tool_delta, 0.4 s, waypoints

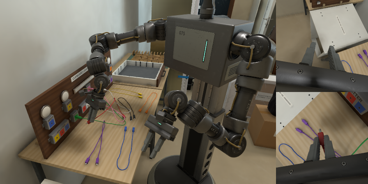R -245 583 757, -30 90 -31, -72 0 70, 12. L 39 504 467, -47 75 -47, -71 0 71, 32. Base. Camera 1572, 0 49 87, 100 0 0

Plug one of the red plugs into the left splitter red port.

R528513540473503552488 L500500500
